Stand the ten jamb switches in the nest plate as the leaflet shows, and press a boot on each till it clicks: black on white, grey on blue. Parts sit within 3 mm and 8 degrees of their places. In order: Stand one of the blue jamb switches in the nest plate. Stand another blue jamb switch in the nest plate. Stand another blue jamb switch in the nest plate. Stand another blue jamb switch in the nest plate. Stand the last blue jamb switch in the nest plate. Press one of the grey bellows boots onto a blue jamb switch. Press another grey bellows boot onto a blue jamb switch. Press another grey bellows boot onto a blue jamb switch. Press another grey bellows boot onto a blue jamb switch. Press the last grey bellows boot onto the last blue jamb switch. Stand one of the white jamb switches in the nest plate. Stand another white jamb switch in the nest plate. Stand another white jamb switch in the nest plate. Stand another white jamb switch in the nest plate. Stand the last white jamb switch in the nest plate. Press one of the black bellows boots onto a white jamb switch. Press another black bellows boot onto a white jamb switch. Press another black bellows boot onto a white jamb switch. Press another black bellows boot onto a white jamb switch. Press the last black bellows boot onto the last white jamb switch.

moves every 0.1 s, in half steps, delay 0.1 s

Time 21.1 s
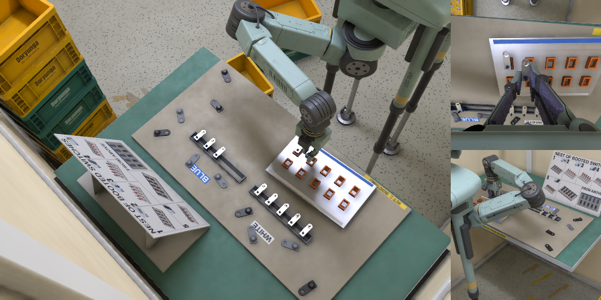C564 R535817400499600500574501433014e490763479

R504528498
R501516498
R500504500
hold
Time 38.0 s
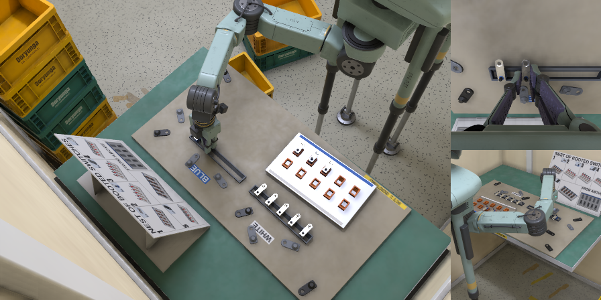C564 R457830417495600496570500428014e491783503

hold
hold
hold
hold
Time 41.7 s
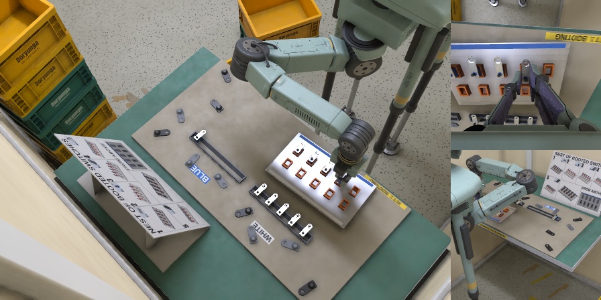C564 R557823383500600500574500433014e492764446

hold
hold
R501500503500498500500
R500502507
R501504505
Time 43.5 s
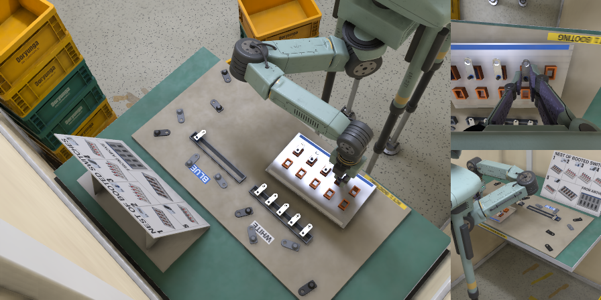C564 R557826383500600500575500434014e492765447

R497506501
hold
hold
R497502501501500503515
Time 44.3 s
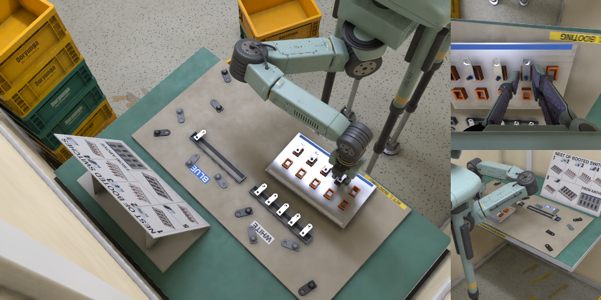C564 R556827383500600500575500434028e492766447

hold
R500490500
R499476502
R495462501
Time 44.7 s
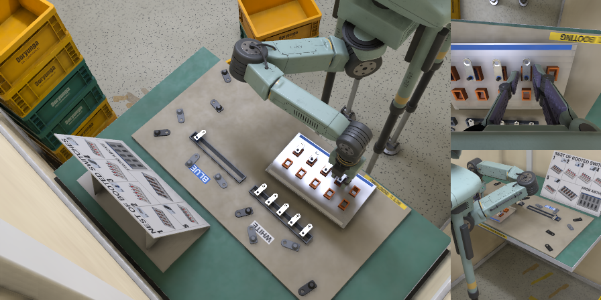C564 R556826384500600500575500434028e492765447

R486456504
R460466513
R431482522499502502500
R420496529
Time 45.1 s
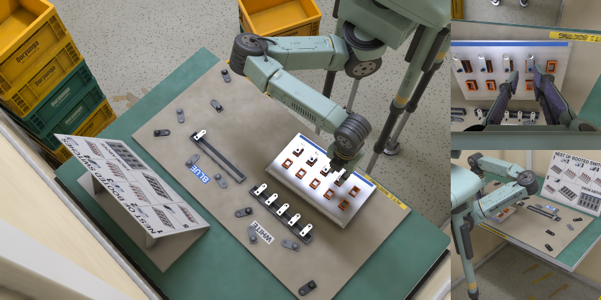C564 R552818385500600500575500434028e491763452

R420502534499502502500
R418502533
R418500533
R415500533501502503500
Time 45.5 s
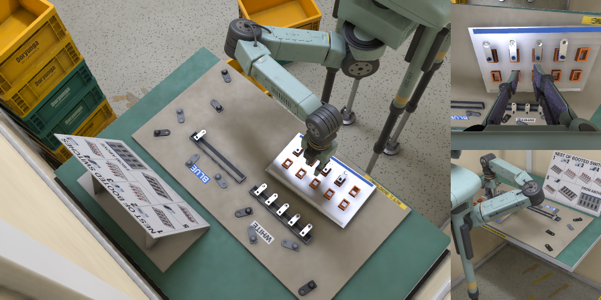C564 R535818392499600499574500433028e488768469

R415500533
R412498534499502502500
R412498534499502502500e508514565
R414498531499502502500e514490562
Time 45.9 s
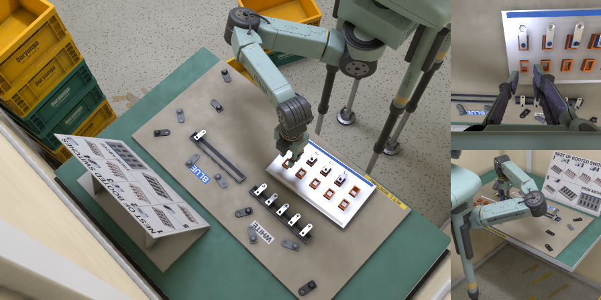C564 R516818399499600498573500432028e487774484

R414498531e519476558
R416500532499502502500e517490550
R417502534498502503500
R420502534
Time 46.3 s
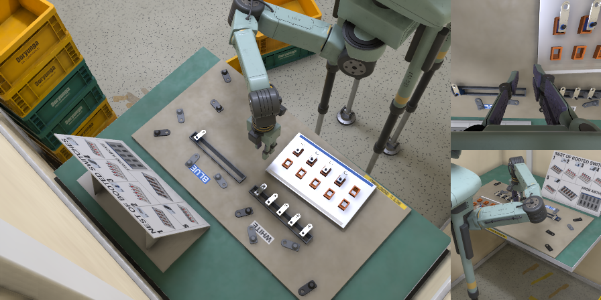C564 R498818406498600497572499431028e491772496

R417498534501502503500
R416498532501502503500
R415500529499502502500
R413502532499502502500
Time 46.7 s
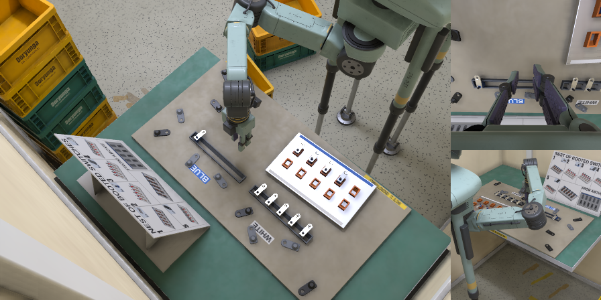C564 R480817413497600497572500430028e492775503

R416502532499502502500
R416500532500502504500
R416502532500502504500
R424514530
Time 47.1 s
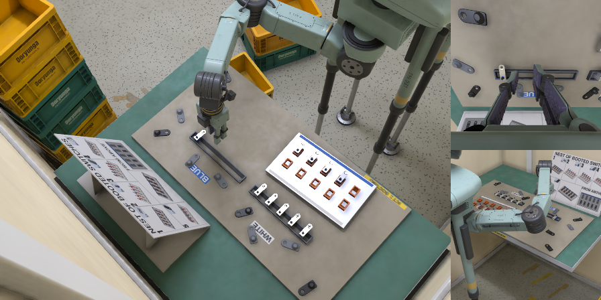C564 R462818420496600496571500429028e493777506

R435528524499502502500
R461544512
R486550501
R498542496
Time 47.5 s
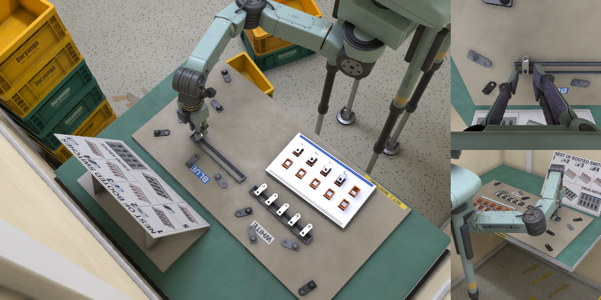C564 R448823425496600496570500428028e493781506

R499530497
R500514500
hold
hold
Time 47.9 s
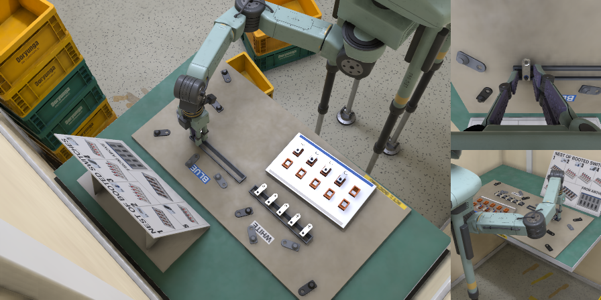C564 R448830425495600496570500428028e492784507

hold
R500500500500500500480
hold
hold
hold
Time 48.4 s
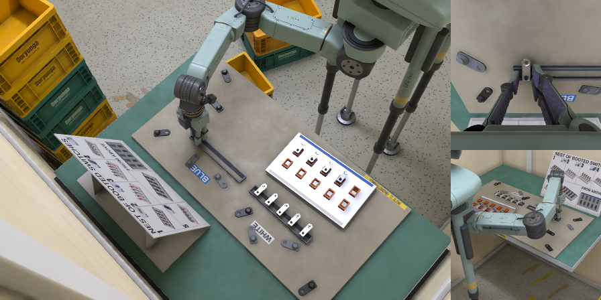C564 R448830425495600496570500428020e492784507

hold
hold
hold
hold
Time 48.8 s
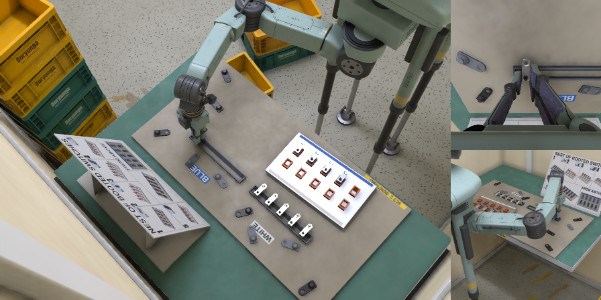C564 R448830425495600496570500428014e492784507

hold
hold
R500490500
R502478501
R502460501
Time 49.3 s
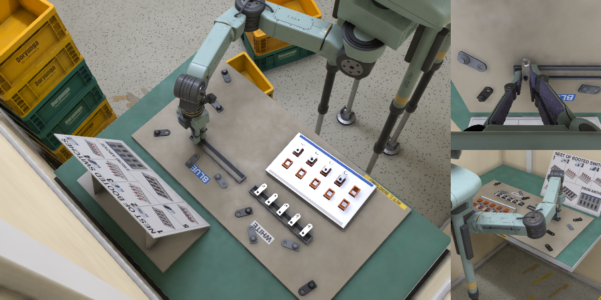C564 R448829425495600496570500428014e492784507

R506450501
R524448495
R546456485
R565474473501498498500
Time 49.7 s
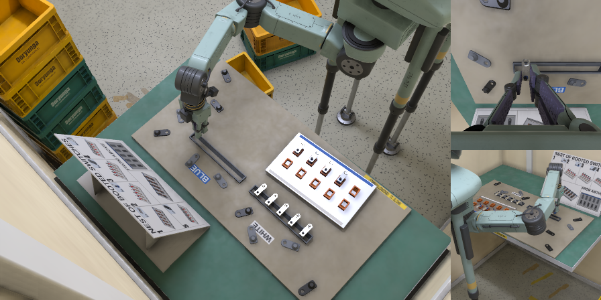C564 R452819424495600495570500428014e493779506

R579492465
R584500459501498498500
R584500459501498498500
R585500462
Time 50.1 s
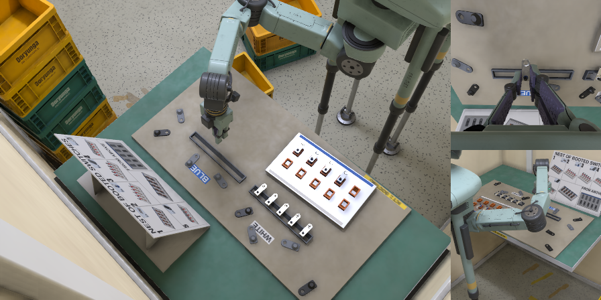C564 R469816417495600496571501429014e493776505

R587502463
R585500467502498497500
R586498465
R585496462501498498500
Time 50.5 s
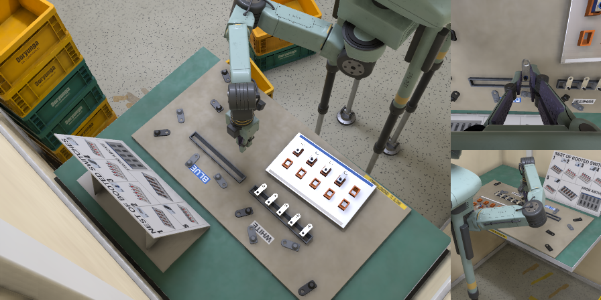C564 R487816409496600497572501430014e492774500

R586496460499498497500
R585498462499498497500
R582498463501498498500
R583498466501498498500
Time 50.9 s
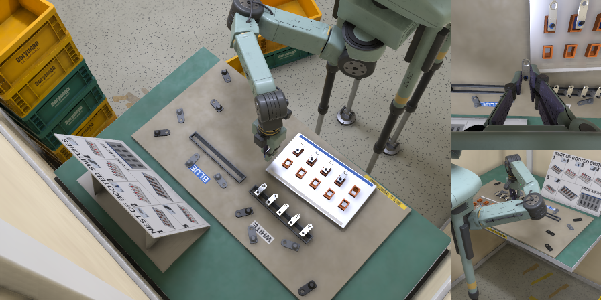C564 R506816401497600498572501431014e490770491

R585498467e498474445
R583498466501498498500e501472440
R586496465e503474432
R584500464499498497500e504480430
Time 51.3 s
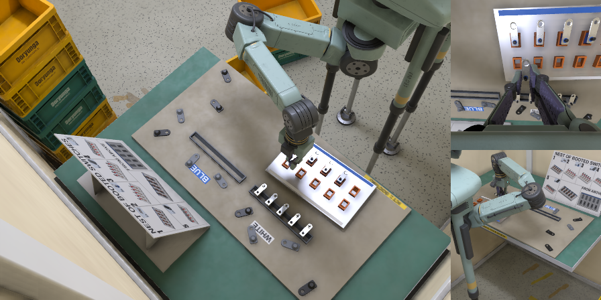C564 R523815393497600499573501432014e489764478

R584500464499498497500e507480430
R581502465e504500419
R584502464501498498500e505516410
R582502463502498497500e513506412
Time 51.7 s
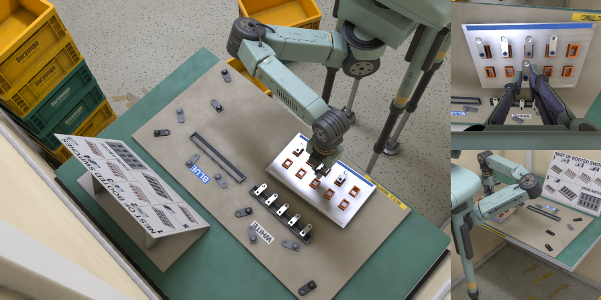C564 R542815385498600499574501433014e490761462

R584500464e522492415
R584500464501498498500e527494416
R580506466e524520412
R559522475e516530430
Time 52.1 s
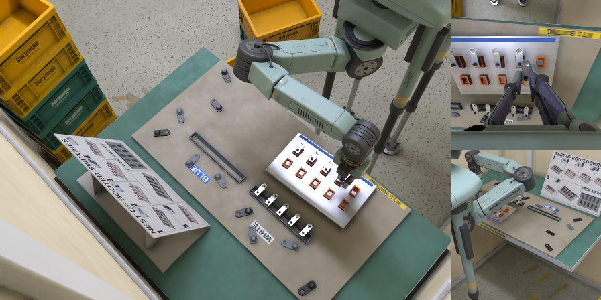C564 R560816378499600501575501434014e495761443

R536534486
R516534496
R507528500
R500516500
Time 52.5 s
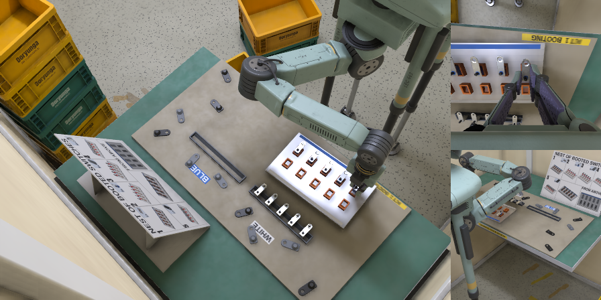C564 R567822375499600500575501434014e497766432

hold
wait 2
R500500500
R501502503
R499506502
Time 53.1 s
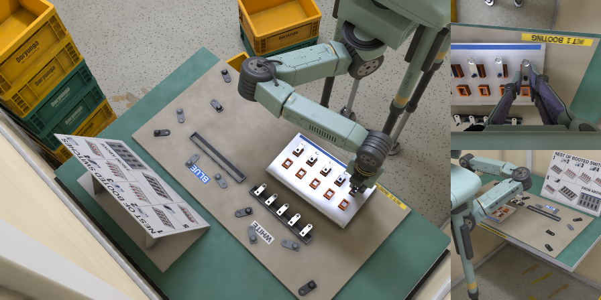C564 R567824375500600500575500434014e497767432

R498508499
R500506500
R502506501
hold
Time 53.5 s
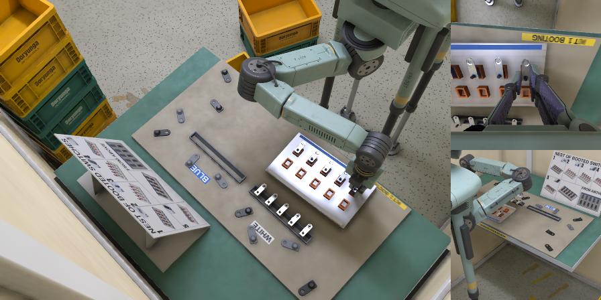C564 R566825375500600500575501434014e497767432

hold
hold
R498500499
hold
R498502499
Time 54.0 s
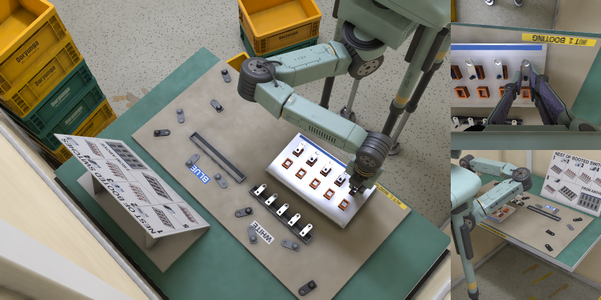C564 R566825375500600500575500434014e497767432

R498504499
R500504500
hold
hold
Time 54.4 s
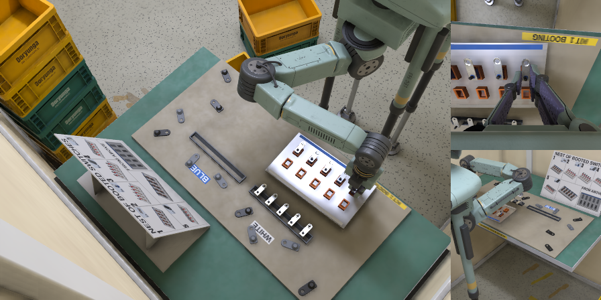C564 R566826375500600500575500434014e496768432

hold
R498500499
R497500498
R497502498
R498504499
R498506499
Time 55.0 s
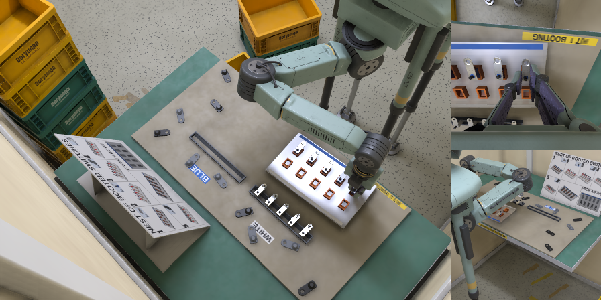C564 R566826375500600500575500434014e496768432

R498506499
R498506499
hold
hold
R497506498500500500514
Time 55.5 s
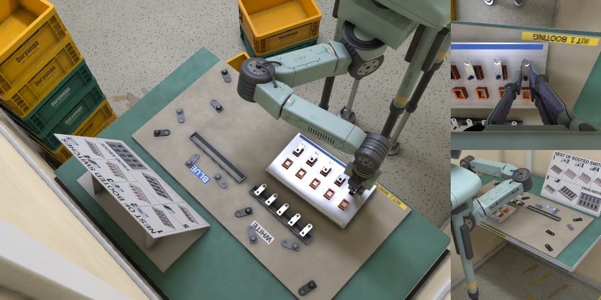C564 R566827375500600500575500434014e496768432

hold
R498506499
hold
hold
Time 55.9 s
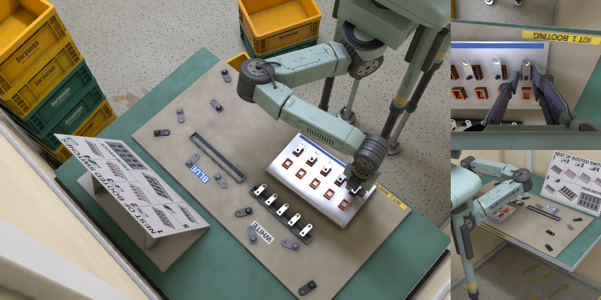C564 R566827375500600500575500434028e496769432

hold
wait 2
R500490500
R498478499
R495462501
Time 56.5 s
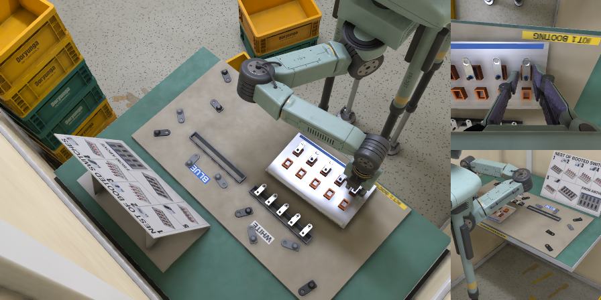C564 R566827375500600500575500434028e496768432

R485456502
R457468510
R431486518
R418498521
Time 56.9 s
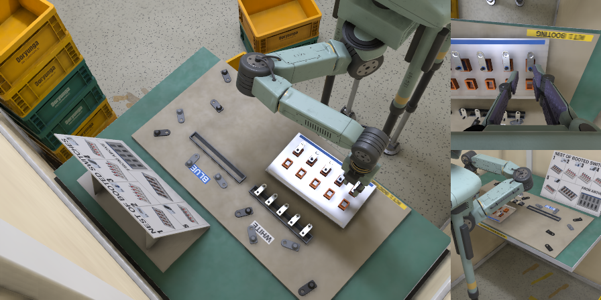C564 R561819376500600500575500434028e495766437

R412502522500500500504
R410502523
R410500523
R409502520
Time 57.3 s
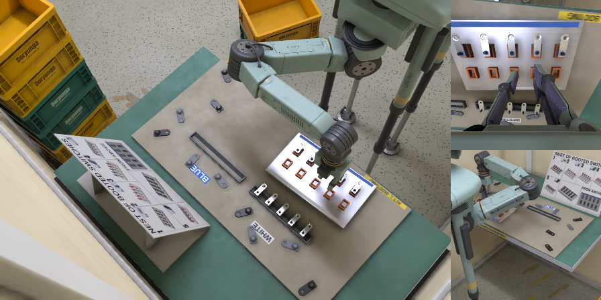C564 R543819380500600500575500434032e489770452

R409504520
R411502521
R412498522e499488560
R413496521e508472558
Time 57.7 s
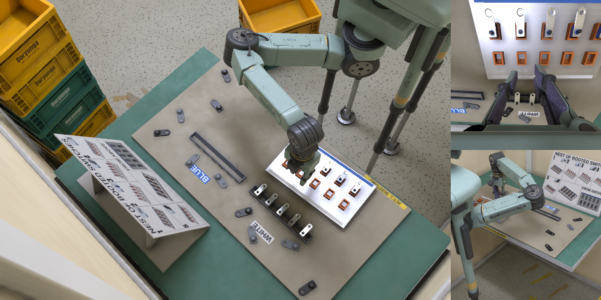C564 R523819385501600500575499434032e486775466

R414498519e505484550
R412502520
R406502521
R408502522
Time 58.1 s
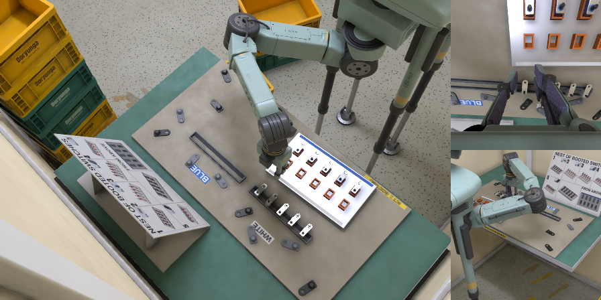C564 R505819389500600500575500434032e487773477

R409500520
R413500518
R410500519
R412500520
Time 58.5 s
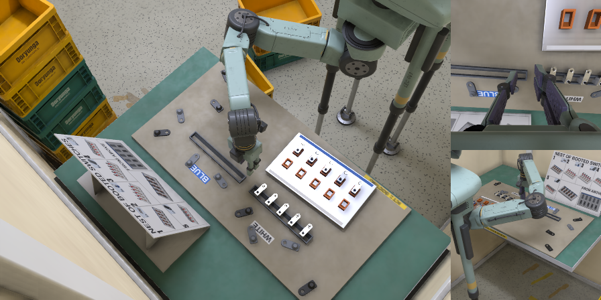C564 R485819394501600500575500434032e487775483

R411500521
R409500520
R413500518
R411500517
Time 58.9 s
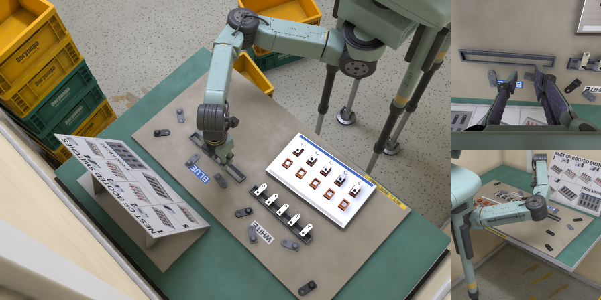C564 R466819398501600500575499434032e487777484

R415504517
R422512519
R431524515
R459540506
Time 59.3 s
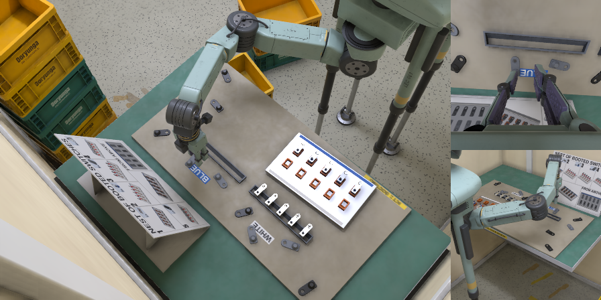C564 R448820403501600500575499434032e486778482

R486550501
R498544499
R500528500
R501514498
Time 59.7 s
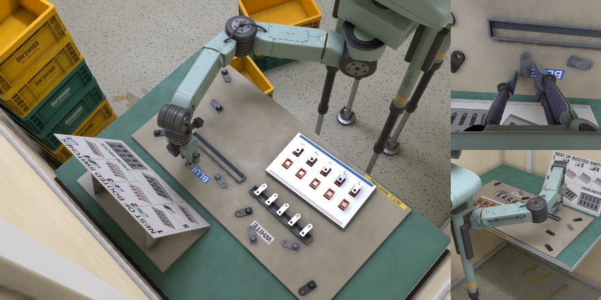C564 R442829404500600500575500434032e485782482

hold
hold
hold
R500502500500498500500
R499506502500496500500
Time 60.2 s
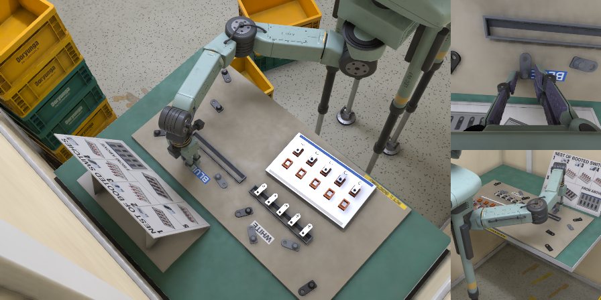C564 R442831404500600500575500434032e485783482

R499508502
R500508500
R500506500
R500508500
